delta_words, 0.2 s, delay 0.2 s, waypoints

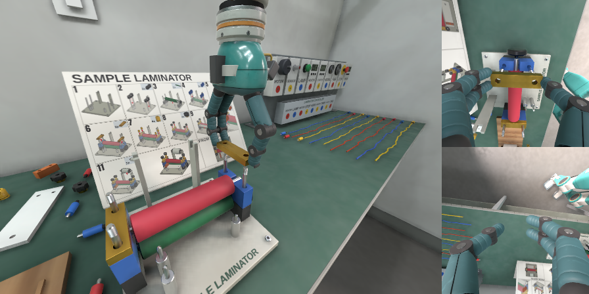R 382 -9 188, 0 100 0, -70 0 -71, 34, tips 0 -26 145, 12 25 147, -12 25 147. L 24 111 235, 0 100 3, 56 2 -83, 74, tips 0 47 145, 12 -44 146, -12 -44 146. Base. Head 0 26. Camera 266, 0 44 90, 100 0 0

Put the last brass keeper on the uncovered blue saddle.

R right 0 tipaway 0 open 1t500501500i500499499m500500500 L right 1 down 5 away 2 tipaway 0 close 14t500478498i500518498m500516498 B499500500 E500500
